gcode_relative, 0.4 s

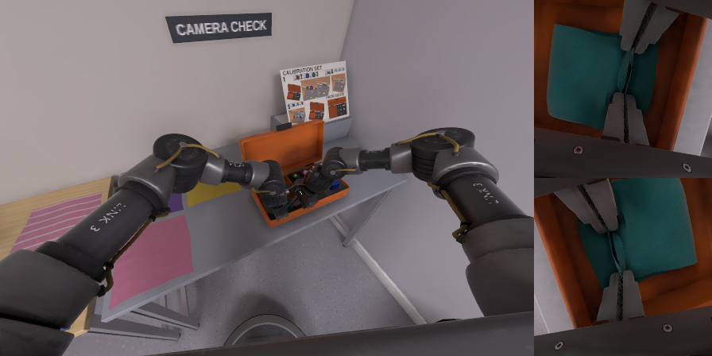R 572 -160 26, 16 33 -93, 92 29 26, 3. L 546 -91 26, 32 -15 -93, -92 -30 -27, 2. Base. Head -5 46. Camera 129 -7 659, 69 -6 -72, -9 -100 0

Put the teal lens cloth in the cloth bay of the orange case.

T1 G91 G1 X-6.6 Y-2.1 Z3.9 A0.1 B-0.2 C0.0 S16.2
T2 G91 G1 X-5.9 Y-2.1 Z4.7 A-0.1 B-0.1 C0.0 S16.4
